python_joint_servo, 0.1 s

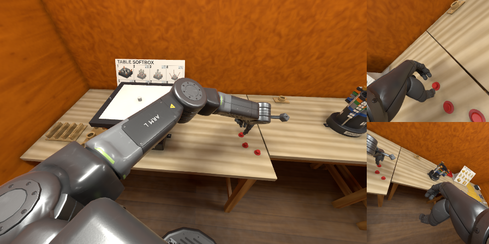R joints 104 74 -72 121 -99 88 -134, 416 -318 1140, 0 0 -100, 100 0 0, 50, tips 15 14 125, 24 79 125, 6 79 125, -10 40 66, -21 39 60. L joints 90 -1 -119 51 67 -61 90, 650 28 852, 0 0 -100, -92 -39 0, 33, tips 15 -23 125, 24 -71 125, 6 -71 125, -10 -40 66, -21 -39 60. Torso joints 301. Base. Head 30 43. Camera 80 39 1395, 60 37 -71, 50 -86 -2
right.servo_j([1.819, 1.299, -1.253, 2.111, -1.720, 1.541, -2.344])
right.gripper.move(0.050)
right.move_thumb(0.015, 0.014, 0.125)
right.move_index(0.024, 0.079, 0.125)
right.move_middle(0.006, 0.079, 0.125)
right.move_ring(-0.010, 0.040, 0.066)
right.move_little(-0.021, 0.039, 0.060)
left.servo_j([1.574, -0.015, -2.074, 0.888, 1.167, -1.056, 1.571])
left.gripper.move(0.033)
left.move_thumb(0.015, -0.023, 0.125)
left.move_index(0.024, -0.071, 0.125)
left.move_middle(0.006, -0.071, 0.125)
left.move_ring(-0.010, -0.040, 0.066)
left.move_little(-0.021, -0.039, 0.060)
torso.move(0.301)
base.move(0.000, 0.000, 0.000)
head.move(0.530, 0.758)

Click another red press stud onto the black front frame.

right.move_thumb(0.015, 0.015, 0.125)
left.servo_j([1.575, -0.012, -2.074, 0.896, 1.165, -1.057, 1.575])
left.gripper.move(0.034)
